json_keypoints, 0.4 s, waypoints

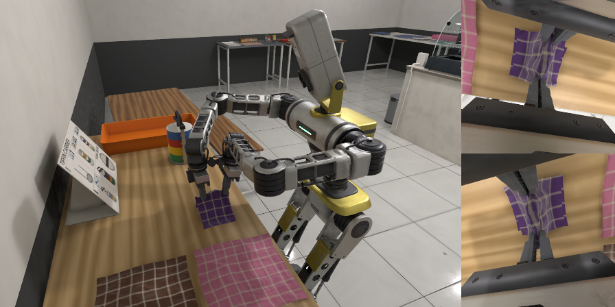R 464 -101 92, -8 0 -100, 2 100 0, 9. L 376 -96 95, 19 -1 -98, -3 -100 0, 3. Base. Camera 673 785 760, -30 -83 -48, -94 34 0
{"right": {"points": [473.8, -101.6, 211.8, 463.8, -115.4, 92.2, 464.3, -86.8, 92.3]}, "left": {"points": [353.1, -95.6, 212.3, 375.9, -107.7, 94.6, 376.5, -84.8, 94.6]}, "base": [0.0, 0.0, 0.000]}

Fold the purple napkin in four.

{"right": {"points": [498.9, -92.0, 250.8, 487.2, -103.4, 131.3, 490.1, -78.4, 131.2]}, "left": {"points": [382.1, -73.5, 250.5, 402.9, -88.4, 132.6, 406.2, -64.0, 132.7]}}
